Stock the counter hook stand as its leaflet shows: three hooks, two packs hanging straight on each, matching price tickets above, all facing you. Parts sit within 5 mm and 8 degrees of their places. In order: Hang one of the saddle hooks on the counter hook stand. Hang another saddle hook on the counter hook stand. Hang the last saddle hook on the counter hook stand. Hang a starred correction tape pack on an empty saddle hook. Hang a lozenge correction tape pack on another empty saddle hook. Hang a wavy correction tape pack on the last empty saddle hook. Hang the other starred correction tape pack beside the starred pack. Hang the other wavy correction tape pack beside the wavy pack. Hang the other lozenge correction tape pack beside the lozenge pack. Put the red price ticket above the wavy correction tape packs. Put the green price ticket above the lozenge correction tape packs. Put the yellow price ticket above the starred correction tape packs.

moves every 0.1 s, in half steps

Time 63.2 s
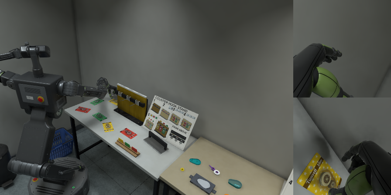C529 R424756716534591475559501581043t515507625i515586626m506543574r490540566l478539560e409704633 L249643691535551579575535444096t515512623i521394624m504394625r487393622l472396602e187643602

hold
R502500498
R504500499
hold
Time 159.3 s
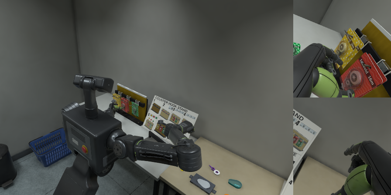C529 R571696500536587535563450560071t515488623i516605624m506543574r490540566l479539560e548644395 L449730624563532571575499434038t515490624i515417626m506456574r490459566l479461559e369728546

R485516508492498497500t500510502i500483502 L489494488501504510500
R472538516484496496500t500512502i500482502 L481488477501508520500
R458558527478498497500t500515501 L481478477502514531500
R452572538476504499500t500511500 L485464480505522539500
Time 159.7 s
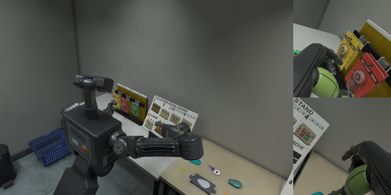C529 R566704503538589526561455565051t515500625i516588626m506543574r490540566l479539560e551637408 L447728620562540568570510430038t515490624i515417626m506456574r490459566l479461559e364724547

R454576552479510503500t500501500 L491452481506526543500e453436532
R464570560485514508500t500502500i500493500m500500499r500500499l500500499 L494448483506528545500e459428535
R471558551491514509500t500503500i500499500m500501500r500500501l501500500 L496446483506528545500e461428531
R479542533497510508500t500505500i500496500m500500499r501500500 L497448479506530543500
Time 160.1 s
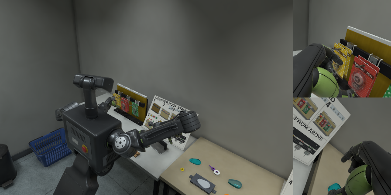C529 R558720515535593511568466565044t515504625i516583626m506543574r490540565l479539559e553635441 L445718617557558557547534418038t515490624i515417626m506456574r490459566l479461559e354709554

R488522514499506504500t499501500i499503500m500500501r500500501 L497446475506530543500
Rt500502500i500497500m500500499 L499448476506530543500
Rt500500499i500503500m500500501 L501454478506532543500
L501458478508532542500
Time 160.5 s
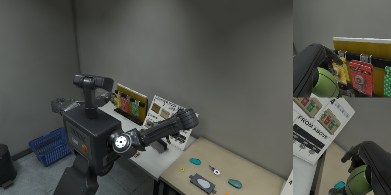C529 R556723517534593510571467563041t515507625i515583626m506543574r490540566l479539560e553636447 L444708611547574548512548413038t515490624i515417626m506456574r490459566l479461559e348694558

L501462476508532542500
L499464476508532542500
L499464476509530540500
L500466474509530536500
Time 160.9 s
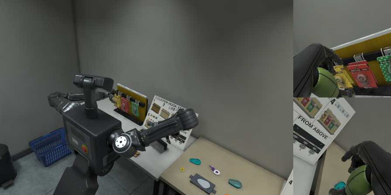C529 R556723517534593510571467563043t515507624i515587626m506543575r490540566l479539560e553636447 L443701607533584543476552418038t515490624i515417626m506456574r490459566l479461559e345683559

L499470476508526529500
L497472479507518521500
L500482488505510511500
hold
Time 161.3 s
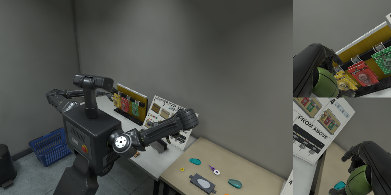C529 R556723517534593510571467563043t515507624i515587626m506543575r490540566l479539560e553636447 L443696603525587543456550425038t515490624i515417626m506456574r490459566l479461559e344679559

L500498498
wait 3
L501496496
R501498496 L501496494
hold
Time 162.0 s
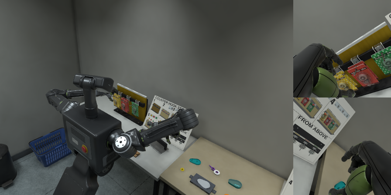C529 R556723517534593510571467563043t515507624i515587626m506543575r490540566l479539560e553636446 L443696602525587543456550425038t515490624i515417626m506456574r490459566l479461559e344679559

hold
L500498498
hold
R500494498 L500494498
R500480498e500484498 L500480498e500480500
R499464496e500468498 L498462498e498462500
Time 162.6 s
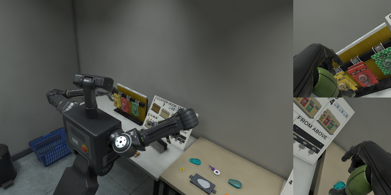C529 R556721516534594510571468563043t515507624i515587626m506543575r490540566l479539560e553634446 L443694602525587543456550425038t515490624i515417626m506456574r490459566l479461559e344677559

R500452498e498456498 L498450498e500458500
R500452498e499456496 L501450496e502464502
R500458498e500460498 L501458496e502464500
R500460498e500462500 L500462498e500462500
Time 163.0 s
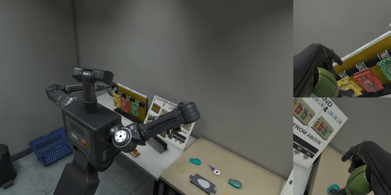C529 R556711516534593510571467563043t515507624i515587626m506543575r490540566l479539560e553625445 L443684602525587543456550425038t515490624i515417626m506456574r490459566l479461559e344668559

R500470498e501468504 L500470498e498464498
R498484498e503482506 L500484498e498474498
Re501494504 Le498490498
hold
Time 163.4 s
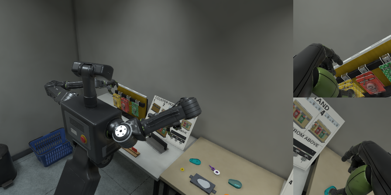C529 R556707517534593510571467563043t515507624i515587626m506543575r490540566l479539560e553621446 L443681603525587543456550425038t515490624i515417626m506456574r490459566l479461559e344662559

R501498496 L499496496
hold
hold
B500503501
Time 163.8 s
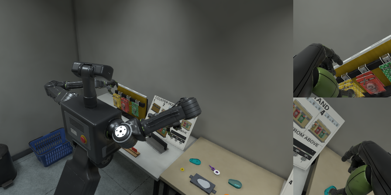C529 R556707516534593510571467563043t515507624i515587626m506543575r490540566l479539560e553621446 L443680602525587543456550425038t515490624i515417626m506456574r490459566l479461559e343662559

B500509503
B501516504
B501522506
B501528508
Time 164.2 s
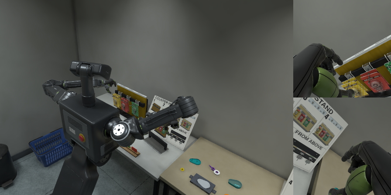C529 R551707522534594511570467564043t515507624i515587626m506543575r490540566l479539560e549621452 L437680606524587544457550425038t515490624i515417626m506456574r490459566l479461559e337663562

B501535511
B501541512
B501545513
B501549514
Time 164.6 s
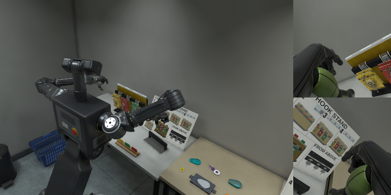C529 R535707537533594512568467566043t515507624i515587626m506543575r490540566l479539560e535621467 L418680618523587544460550423038t515490624i515417626m506456574r490459566l479461559e320662570

B501553516
B501556517
B501559517
B502561518
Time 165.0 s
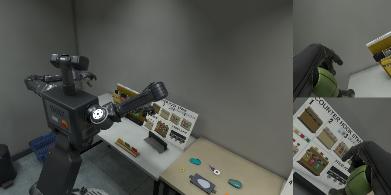C529 R512707558533594513564467569043t515507624i515587626m506543575r490540566l479539560e516621488 L391680632520587545463550421038t515490624i515417626m506456574r490459566l479461559e296663580

B502562519
B501562519
B501563518
B501562518
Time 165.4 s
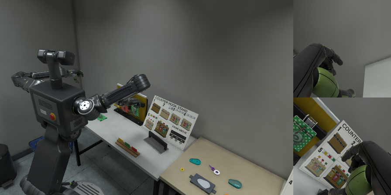C529 R485707580532593515560468573043t515507624i515587626m506543575r490540566l479539560e492621510 L359680648518587546468550419038t515490624i515417626m506456574r490459566l479461559e268662589

B501560517
B501557517
B502553516
B502550515
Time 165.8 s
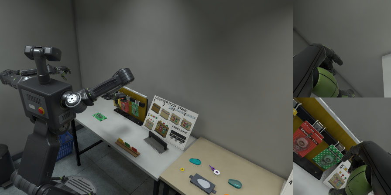C529 R458707599531593517556467576043t515507624i515587626m506543575r490540566l479539560e470621529 L329681660516587547473550418038t515490624i515417626m506456574r490459566l479461559e241663596

B501546513
B501540512
B501534510
B501529509
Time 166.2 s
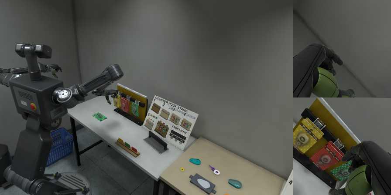C529 R439707612531593518553467578043t515507624i515587626m506543575r490540566l479539560e453621542 L307681667514587548476550417038t515490624i515417626m506456574r490459566l479461559e222663601

B501523507
B500517505
B500510503
hold
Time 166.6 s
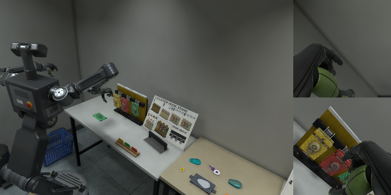C529 R430707617530593518552467579043t515507624i515587626m506543575r490540566l479539560e446621547 L298681670513587548477550416038t515490624i515417626m506456574r490459566l479461559e214663603

hold
R507500493500500502500
R519500480496496512500
R531500464494492525500
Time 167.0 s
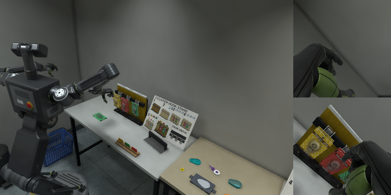C529 R432707615527595518552470580043t515507624i515587626m506543575r490540566l479539560e448621543 L299680670513587548477550416038t515490624i515417626m506456574r490459566l479461559e214663602

R541494449497488536500
R542488441504488545500
R533478448512488548500
R524472459518490545500e507568358
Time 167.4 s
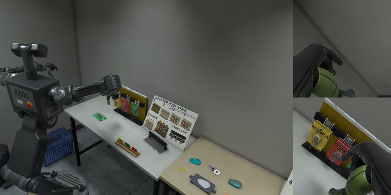C529 R439705604494598521552485584043t515507624i515587626m506543575r490540566l479539560e455627510 L298680670513587548477550416038t515490624i515417626m506456574r490459566l479461559e214662602

R514470474519494537500e501572389
R506472483518496529500e491536430
R506468485522498529500e480480455
R508462483526500534500
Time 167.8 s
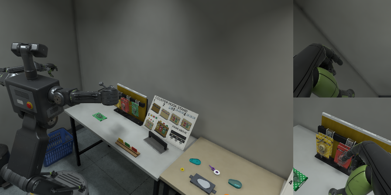C529 R441699600468588536552485584043t515507624i515587626m506543575r490540566l479539560e454634491 L299680670513587548477550416038t515490624i515417626m506456574r490459566l479461559e214663602

R511454479529502536500
R513450478533502539500
R517448478535504539500
R517446478537506539500
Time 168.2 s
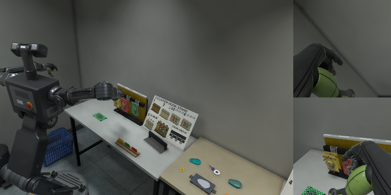C529 R443688596447564556559480579043t515507624i515587626m506543575r490540566l479539560e448625485 L298680670513587548477550416038t515490624i515417626m506456574r490459566l479461559e214663603

R517446478539506540500
R519446478539508540500
R523448477539508540500
R526452475539508540500
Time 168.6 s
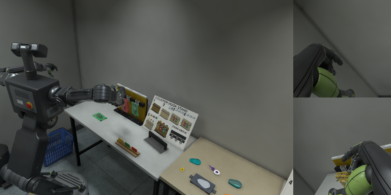C529 R448674592437527573569478568043t515507624i515587626m506543575r490540566l479539560e447627481 L299680670513587548477550416038t515490624i515417626m506456574r490459566l479461559e214663603

R528456474539508540500
R530458474537508539500
R530464472537510539500
R532470470539510540500
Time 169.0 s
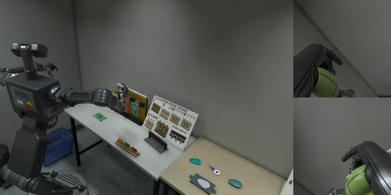C529 R454664586440486579580482557043t515507624i515587626m506543575r490540566l479539560e447631479 L299680670513587548477550416038t515490624i515417626m506456574r490459566l479461559e214663603

R535476468539508540500
R535482468537508539500
R535488468537508541500
R535494468539508542500
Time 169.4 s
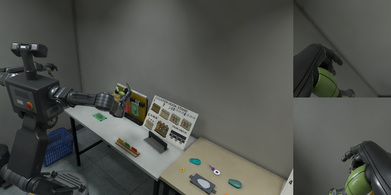C529 R463659579456448573588493548043t515507624i515587626m506543575r490540566l479539560e450638480 L299680670513587548477550416038t515490624i515417626m506456574r490459566l479461559e214663603

R533502468539506540500
R532510470537506539500
R532516472537506541500
R530522472537504541500
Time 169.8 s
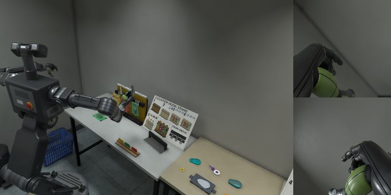C529 R472660571480419555590507544043t515507624i515587626m506543575r490540566l479539560e453648483 L299680670513587548477550416038t515490624i515417626m506456574r490459566l479461559e214663603

R526528475539504540500
R523536479539504540500
R521542483539502540500
R516548486537502539500
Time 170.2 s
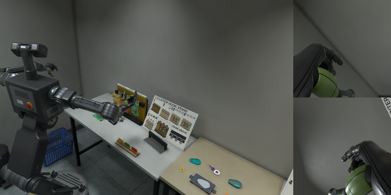C529 R478668566508405529586521546043t515507624i515587626m506543575r490540566l479539560e455659489 L299680670513587548477550416038t515490624i515417626m506456574r490459566l479461559e214663603

R512554489539502540500
R509558495539502540500
R504562501539500540500
R499566506541500540500
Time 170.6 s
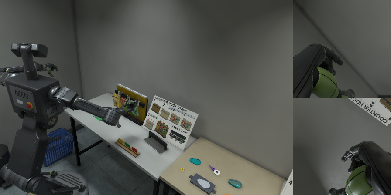C529 R482681564538407500578532553043t515507624i515587626m506543575r490540566l479539560e455672495 L299680670513587548477550416038t515490624i515417626m506456574r490459566l479461559e214663603

R492568511541500538500
R488572516539500538500e488558543
R483572522539500538500e486556546
R478574529542500536500e479560548
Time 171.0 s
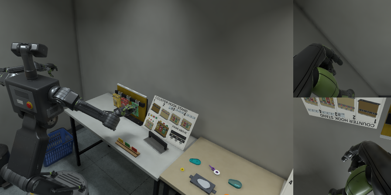C529 R480698566562426474568535564043t515507624i515587626m506543575r490540566l479539560e452686505 L299680670513587548477550416038t515490624i515417626m506456574r490459566l479461559e214663603

R473574535542500536500e473562547
R468574540541500538500e469560546
R462572545542500536500e465558548
R455572548543502536500
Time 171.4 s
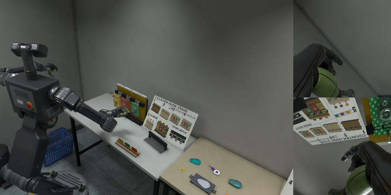C529 R474716575578457455560531574043t515507624i515587626m506543575r490540566l479539560e446699515 L299680670513587548477550416038t515490624i515417626m506456574r490459566l479461559e214663603

R450570556543502536500
R445566559542502536500
R439564564542502536500
R436560566540504534500
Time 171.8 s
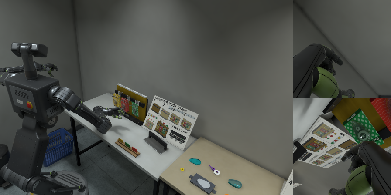C529 R462733588584497445554521581043t515507624i515587626m506543575r490540566l479539560e434711527 L298680670513587548477550416038t515490624i515417626m506456574r490459566l479461559e214663602

R432552567540504534500
R428548569540504534500
R426544571538506533500e442522553
R426538571536506533500e444516553
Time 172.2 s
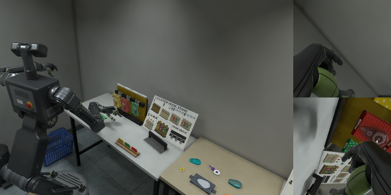C529 R445746604577534446554510584043t515507624i515587626m506543575r490540566l479539560e420718538 L298680670513587548477550416038t515490624i515417626m506456574r490459566l479461559e214663602

R422530572536506533500e441514548
R418526569536508533500e439510548
R416520569534510533500
R416516567532510533500
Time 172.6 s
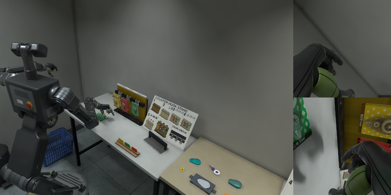C529 R426754621561565455558502581043t515507624i515587626m506543575r490540566l479539560e407721550 L298680670513587548477550416038t515490624i515417626m506456574r490459566l479461559e214663602

R417510563530510532500
R419506560528510530500
R422502556526510528500e454488538
R424498550524510528500e476480539
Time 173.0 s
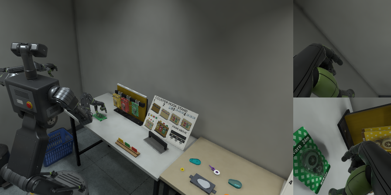C529 R407757635540585466564500576043t515507624i515587626m506543575r490540566l479539560e394719558 L298680670513587548477550416038t515490624i515417626m506456574r490459566l479461559e214663603

R447498535517506521500e492482529
R482498512
hold
hold
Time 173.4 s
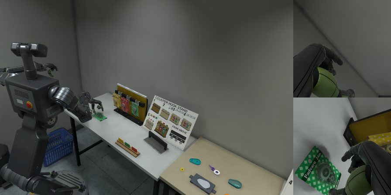C529 R400757640532591472567500575043t515507624i515587626m506543575r490540566l479539560e394717562 L298680670513587548477550416038t515490624i515417626m506456574r490459566l479461559e214663603

R494512501500502500500e501494510
R489526505498504502500e502488518
R494528503e500490514
R498524500500500500500e501494506
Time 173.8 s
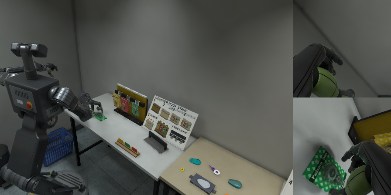C529 R398762641531590470568501573043t515507624i515587626m506543575r490540566l479539560e394715564 L298680670513587548477550416038t515490624i515417626m506456574r490459566l479461559e214663603

R500524498e503496505
R503520496e503496505
R501512496
R500502498
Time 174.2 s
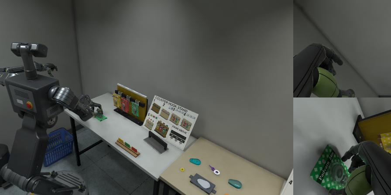C529 R398766641531590471568501573043t515507624i515587626m506543575r490540566l479539560e395715564 L298680670513587548477550416038t515490624i515417626m506456574r490459566l479461559e214663603

hold
Rt500507501i500495500
Rt500513501i500489500
hold
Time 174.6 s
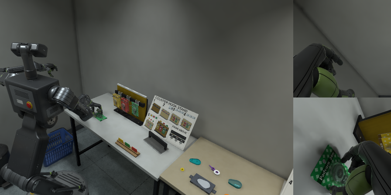C529 R398766641531590471568501573032t515515625i515580626m506543575r490540566l479539560e395715564 L298680670513587548477550416038t515490624i515417626m506456574r490459566l479461559e214663603

Rt500509500i500489500
Rt500497500i500498500
Rt500501499i500494499m500500499r500500499l500500499
Rt501508498i501490498m500500497r500500497l500500497
